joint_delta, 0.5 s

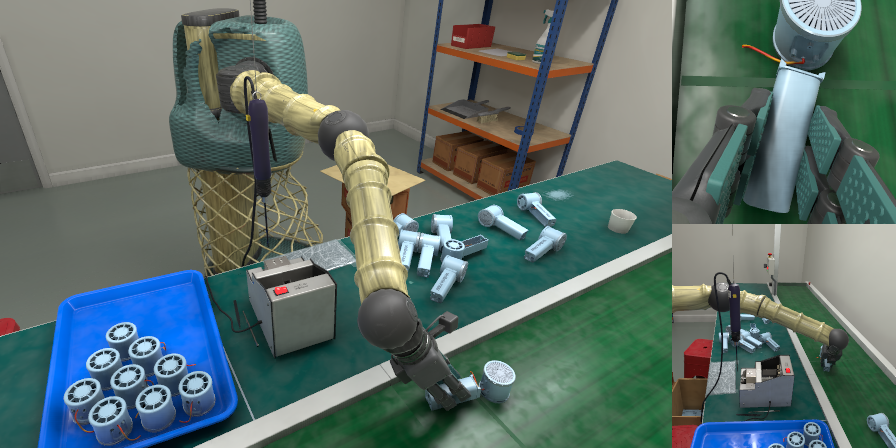R joints 93 34 -65 40 -78 83 74, 787 -902 33, 50 28 -82, 48 -87 -1, 28. Torso joints 527. Camera 721 -1447 672, -22 82 -52, 96 28 2

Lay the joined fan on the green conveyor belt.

R491517476472474518492487
